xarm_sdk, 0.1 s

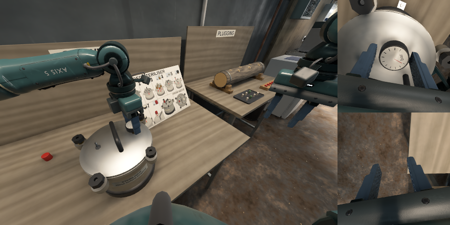R 344 -330 270, 0 0 -100, 74 67 0, 44. L 399 104 211, 0 0 -100, -79 -61 0, 55. Base. Camera 116 -4 475, 80 -4 -61, -5 -100 0
right.set_servo_cartesian([344.5, -330.4, 270.0, -179.8, -0.1, 132.0])
right.set_gripper_position(339)
left.set_servo_cartesian([398.9, 104.4, 211.0, 180.0, 0.2, -52.1])
left.set_gripper_position(422)
base.move(0.0, 0.0, 0.0)

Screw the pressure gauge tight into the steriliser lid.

right.set_servo_cartesian([344.5, -330.4, 269.6, -179.8, -0.1, 132.0])
left.set_servo_cartesian([398.8, 104.4, 209.9, 180.0, 0.2, -45.4])
